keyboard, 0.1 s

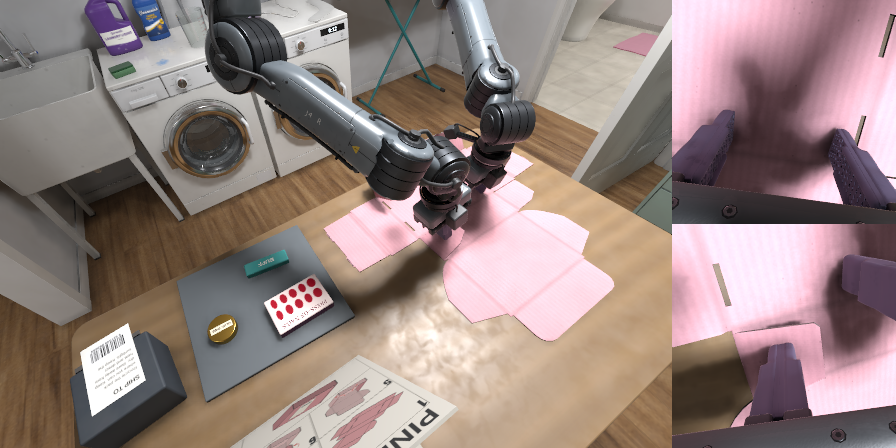R 173 527 411, 22 97 14, 81 -26 52, 0. L 248 541 523, -9 98 15, 85 0 53, 84. Base. Camera 1418, -7 76 65, 100 9 0

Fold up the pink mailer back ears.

R> f5
